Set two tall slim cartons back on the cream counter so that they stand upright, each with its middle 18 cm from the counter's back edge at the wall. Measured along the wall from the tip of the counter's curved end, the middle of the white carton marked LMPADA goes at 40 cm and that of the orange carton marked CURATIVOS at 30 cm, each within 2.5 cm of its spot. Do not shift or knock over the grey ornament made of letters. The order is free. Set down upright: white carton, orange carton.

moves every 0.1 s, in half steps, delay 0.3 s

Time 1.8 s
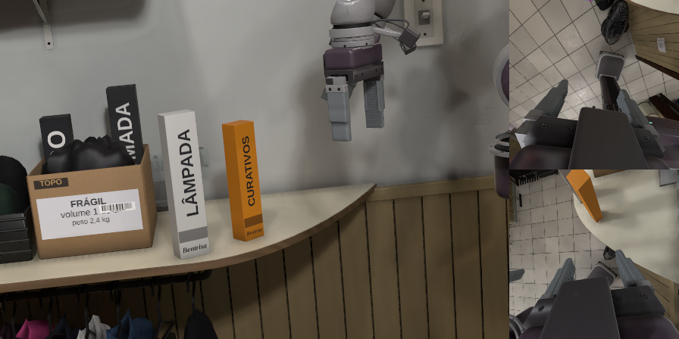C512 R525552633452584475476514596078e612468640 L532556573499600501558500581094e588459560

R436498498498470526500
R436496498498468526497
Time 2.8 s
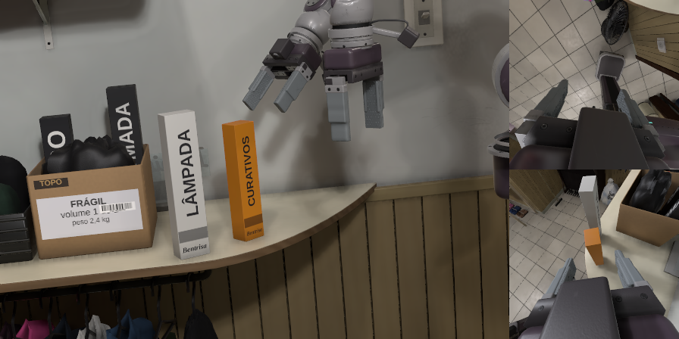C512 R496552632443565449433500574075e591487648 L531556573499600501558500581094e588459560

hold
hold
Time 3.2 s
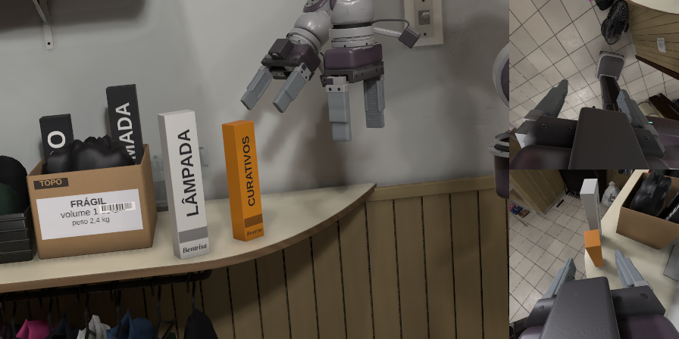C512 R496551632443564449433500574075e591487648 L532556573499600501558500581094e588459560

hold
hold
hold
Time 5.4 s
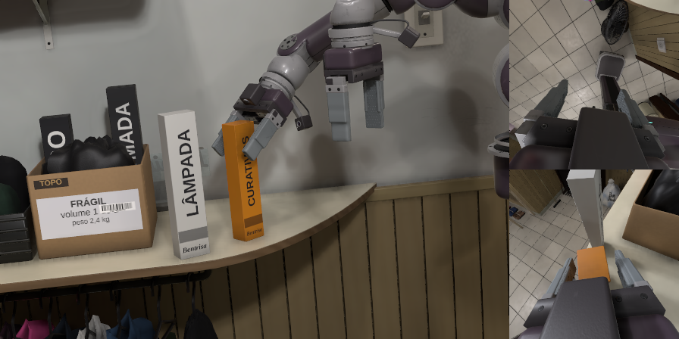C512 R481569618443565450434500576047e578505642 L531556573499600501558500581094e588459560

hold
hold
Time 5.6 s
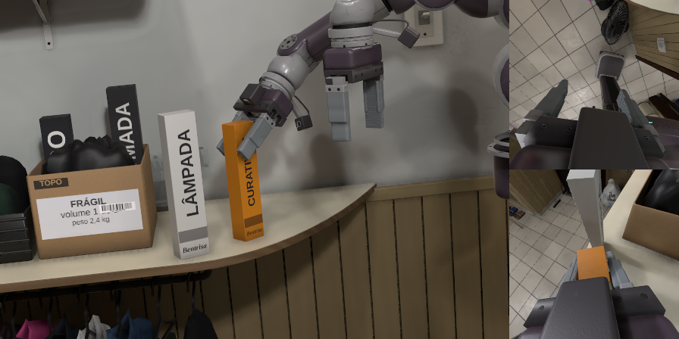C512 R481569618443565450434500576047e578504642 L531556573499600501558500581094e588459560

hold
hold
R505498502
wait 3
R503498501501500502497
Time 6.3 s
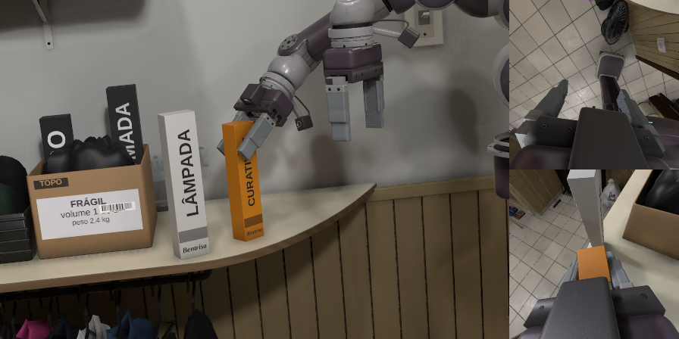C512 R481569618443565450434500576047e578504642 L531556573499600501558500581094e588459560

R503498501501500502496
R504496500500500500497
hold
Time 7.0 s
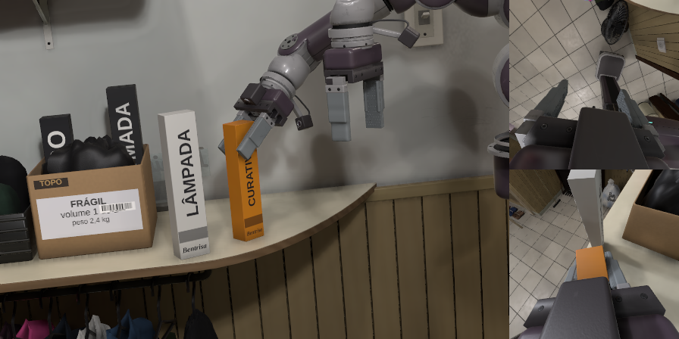C512 R481569618442564450434500575040e578504642 L531556573499600501558500581094e588459560

R504494500
R504484500
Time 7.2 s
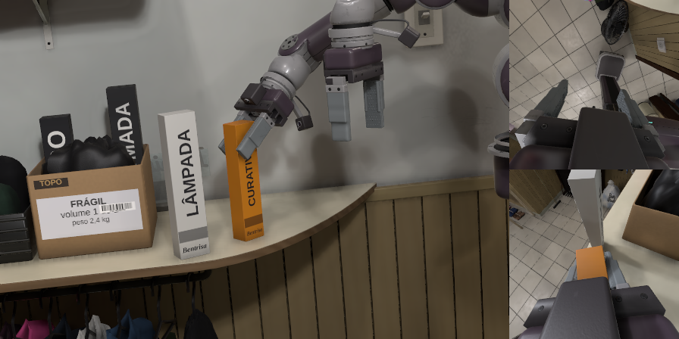C512 R481569619442564450434500576040e578504642 L531556573499600501558500581094e588459560

R503474501
R503470501
R505476502
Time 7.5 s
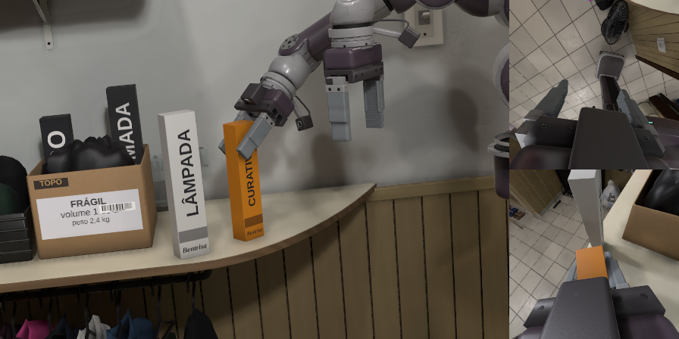C512 R482569618442564450434500575040e579504642 L531556573499600501558500581094e588459560

R504486500
hold
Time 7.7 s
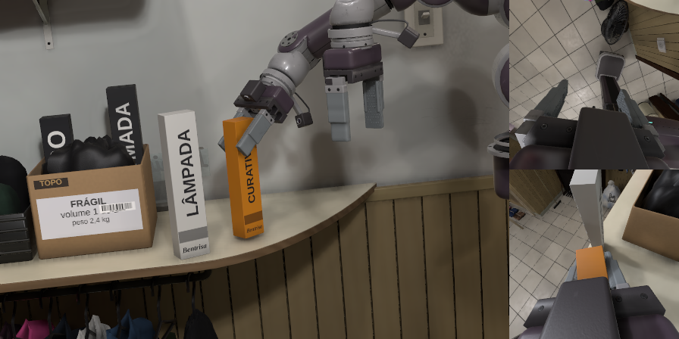C512 R481566618442564450434500576040e579502642 L531556573499600501558500581094e588459560

hold
hold
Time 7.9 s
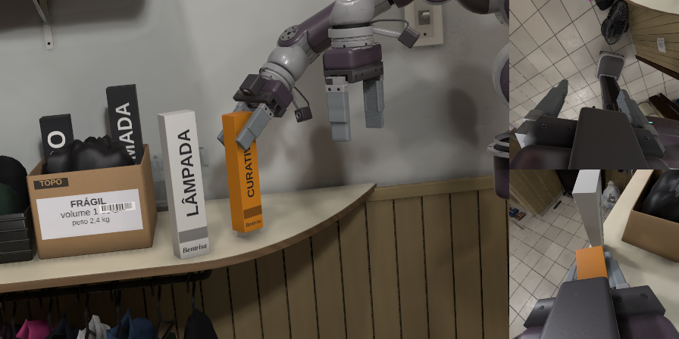C512 R482564619442564450435500576040e579502642 L531556573499600501558500581094e588459560

R504496516500504500500
R502496533500510500500
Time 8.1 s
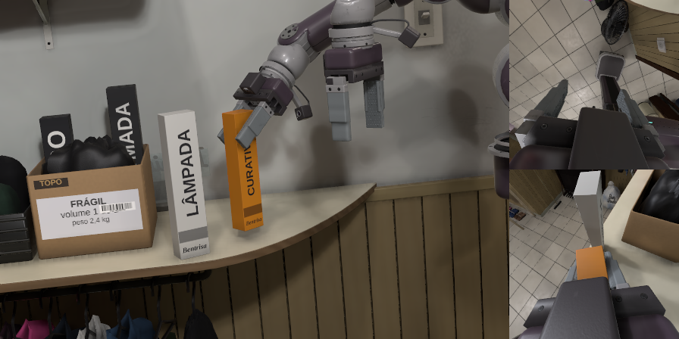C512 R481564618442564450434500576040e579502642 L531556573499600501558500581094e588459560

R498496560500516500500
R495498584500522500500
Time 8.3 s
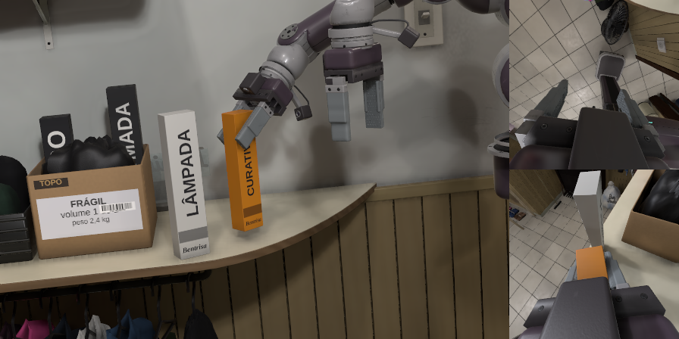C512 R481564619442564450435500576040e580502642 L531556573499600501558500581094e588459560

R495496600500526500500
R493498606501528502500
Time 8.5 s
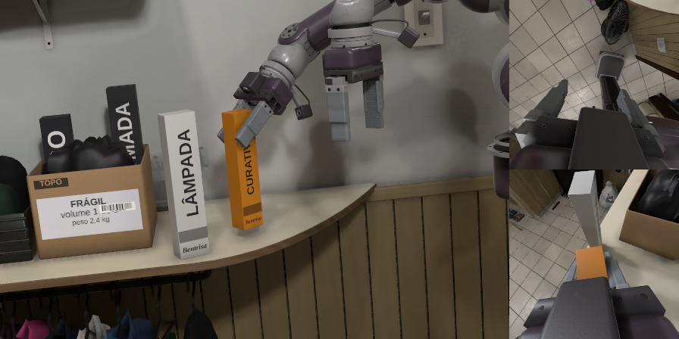C512 R481564623440564452438500578040e580501644 L531556573499600501558500581094e588459560

R494504594501524502500
R497512574500516500500
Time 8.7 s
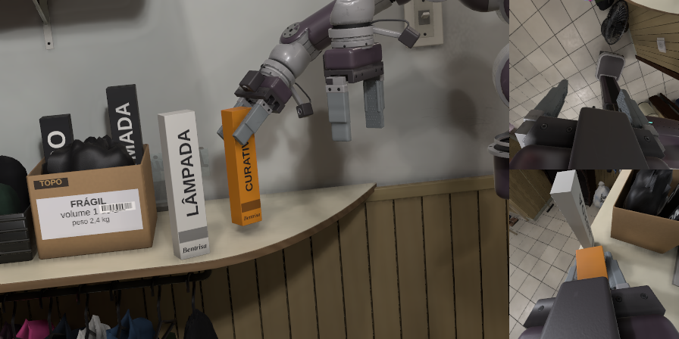C512 R480564632436564457445500583040e581501648 L531556573499600501558500581094e588459560

R500516546500508500500
R502518521
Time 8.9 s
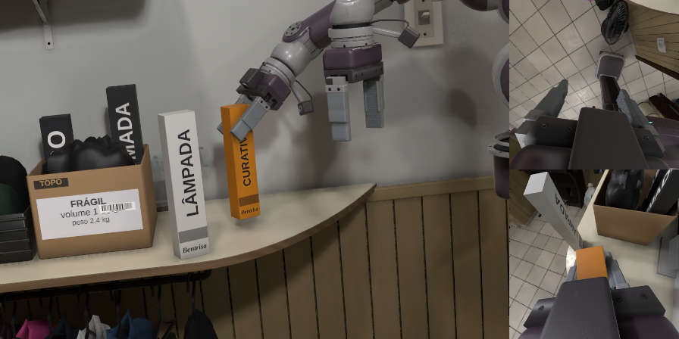C512 R479564643432564464453500588040e581501651 L531556573499600501558500581094e588459560

R504516507
R504512503
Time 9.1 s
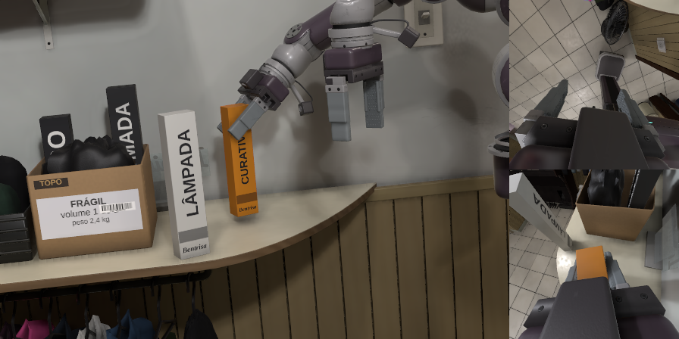C512 R478566650431564467457500590040e581503653 L531556573499600501558500581094e588459560

hold
hold
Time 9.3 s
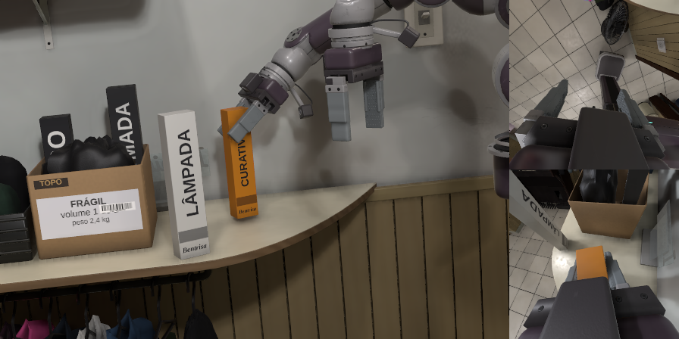C512 R478568652431564467458500591040e580504654 L531556573499600501558500581094e588459560

hold
hold
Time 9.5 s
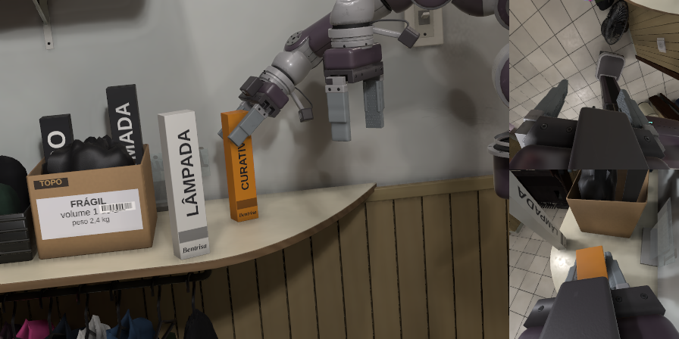C512 R478569652430564468458500591040e580505654 L531556573499600501558500581094e588459560

R503498501
hold
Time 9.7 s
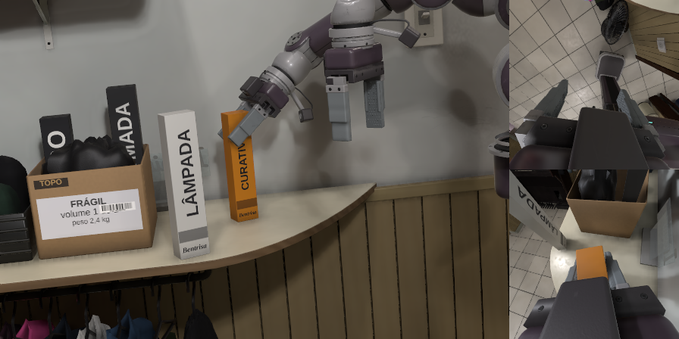C512 R478569652430564468458500591040e580505654 L532556573499600501558500581094e588459560

hold
hold
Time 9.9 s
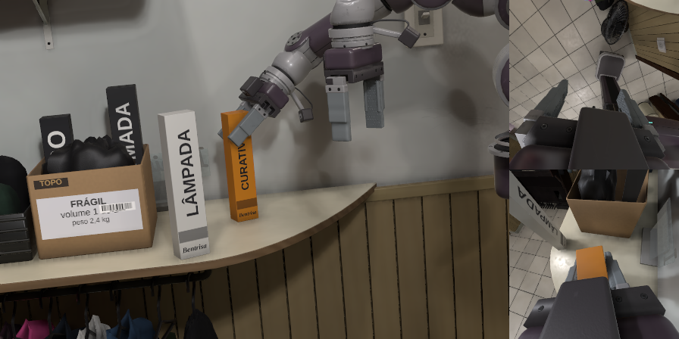C512 R478569652430564468458500591040e580505654 L531556573499600501558500581094e588459560

R504498500501500502524
hold
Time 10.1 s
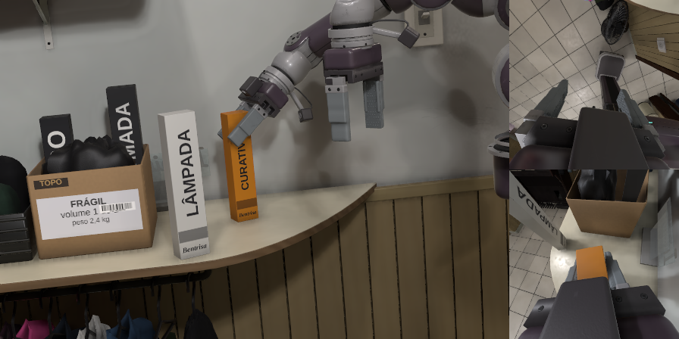C512 R478569652431564468458500591040e580505654 L531556573499600501558500581094e588459560

hold
hold
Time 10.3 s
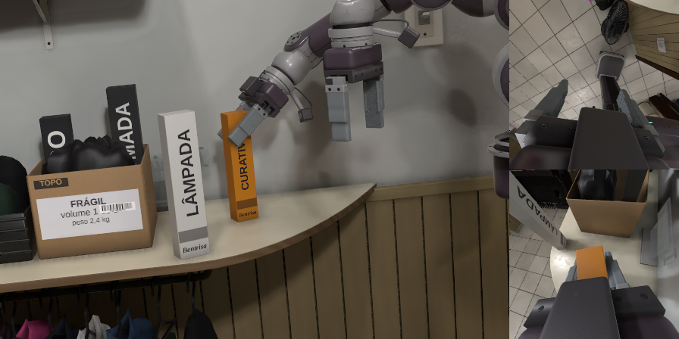C512 R478569652430564468458500591055e580505654 L531556573499600501558500581094e588459560

R505496502 L498498501501500502500
R514490504 L488496504505502504500
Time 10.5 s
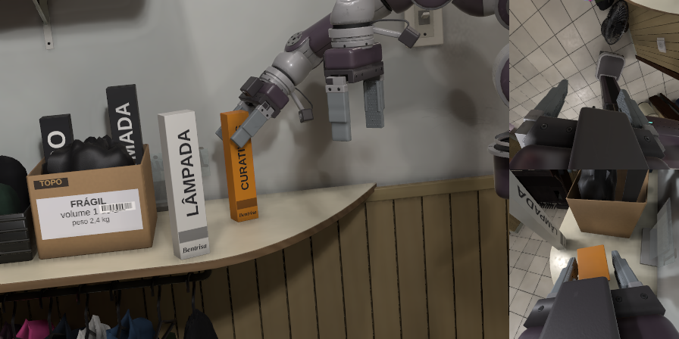C512 R478569652430564468458500591064e580505654 L531556573499600501558500581094e588459560

R525482509 L473492510509506509500
R537472514 L453488514514512513500
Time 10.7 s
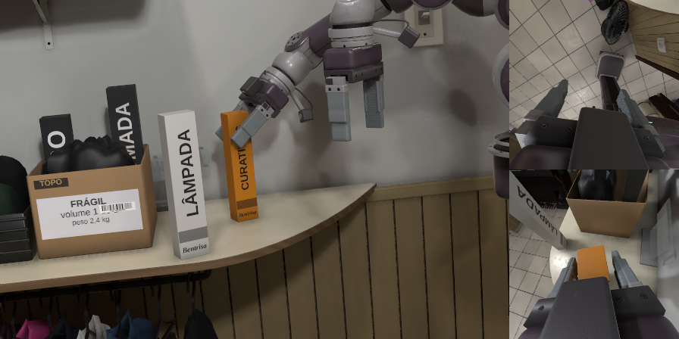C512 R478569652430564468458500591064e580505654 L531556573499600501558500581094e588459560

R546460518499500498500 L437484518520514516500
R556446524 L425482522525516521500
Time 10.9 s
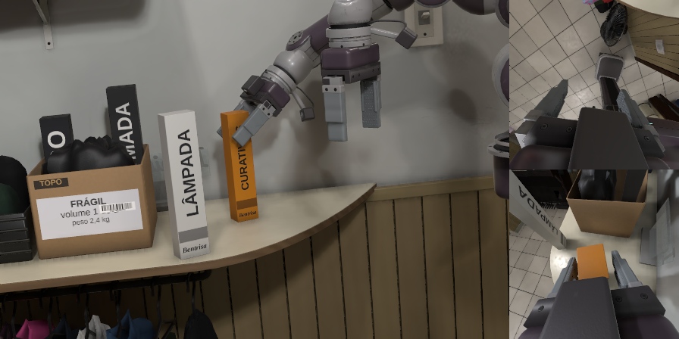C512 R480568653430564468458500591064e582502654 L528556574497600504560499580094e587459560

R563442528 L421482522526516522500
R563442528 L419482523526516522500
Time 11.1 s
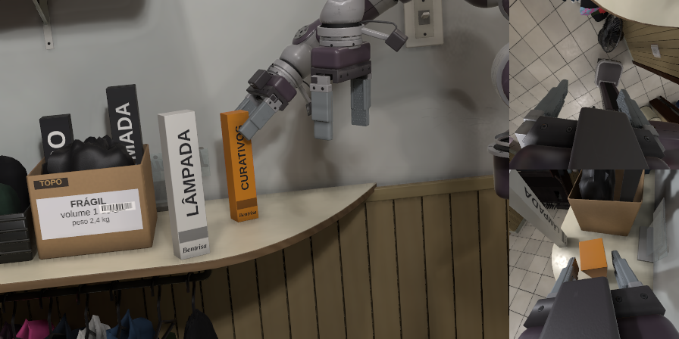C512 R484564655430564468458500591064e585497655 L522554576492599511564497577094e584459560

R556450524 L420480525526516522500
R541462517 L420480525524516523500
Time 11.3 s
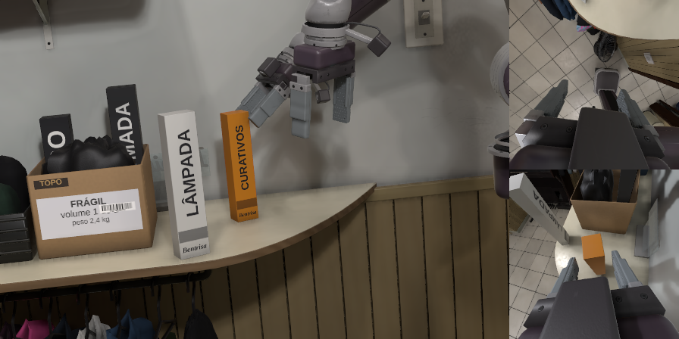C512 R491558657430564468458500591064e590491656 L513553578486597520569495572094e580460560

R526476511 L419480523525518525500
L419478523527518524500
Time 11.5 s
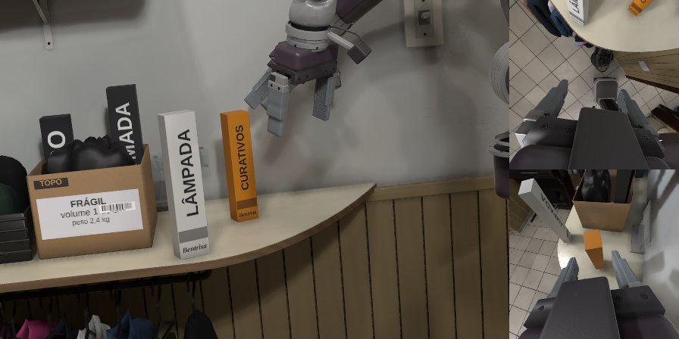C512 R496553660430564468458500591064e595485656 L505551580480593530573494568094e576461560

L419478523527516524500
L421478522526516522500
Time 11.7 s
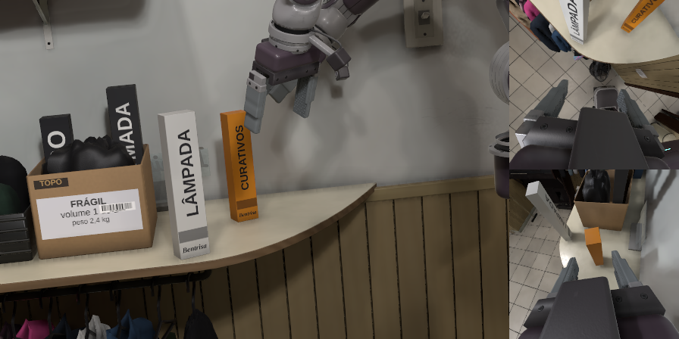C512 R499550661430564468458500591064e597483657 L496549583475589539578495562094e571463559

L423476521526516522500
L428476523525516521500
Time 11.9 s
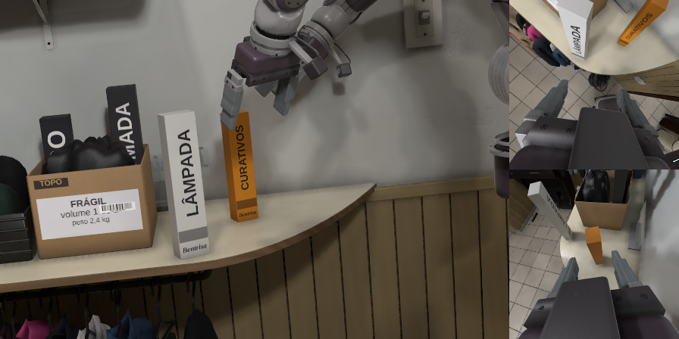C512 R499550661430564468458500591064e598483657 L488547585471583549582495557094e565465558

L440480519522512520500
L457484514517508516500
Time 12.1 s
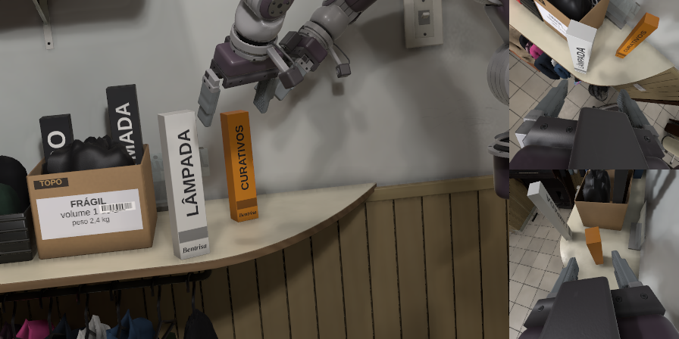C512 R499550661431564468458500591064e598483657 L479545587469576557586497551094e559468557

R505496502 L475488509510506510500
L491492505
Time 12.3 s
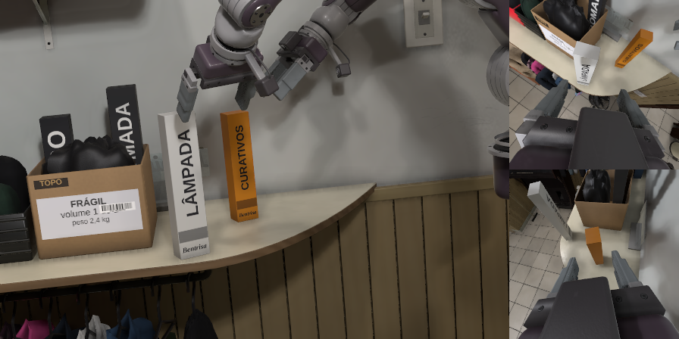C512 R499550661431564468458500591064e598483657 L472543589467569564588498547094e553471555

hold
hold
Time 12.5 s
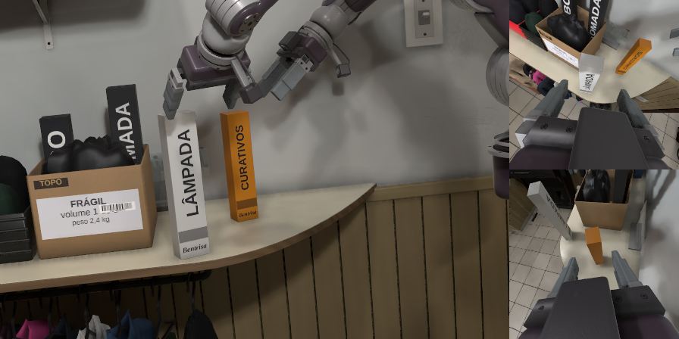C512 R499550661431564468458500591064e598483657 L469542590466565568590500544094e551473555

hold
hold
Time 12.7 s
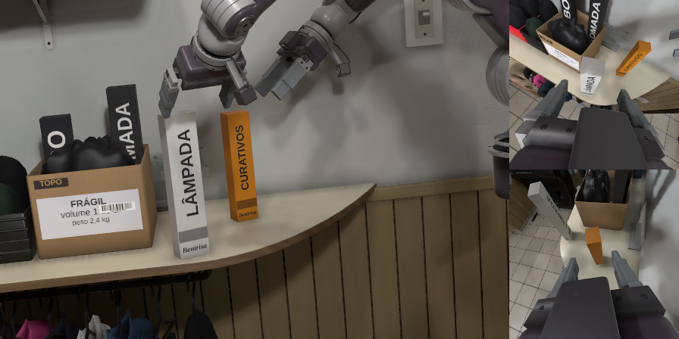C512 R499550661431564468458500591064e598483657 L468542590466565568590500544094e550473555

hold
L505498502
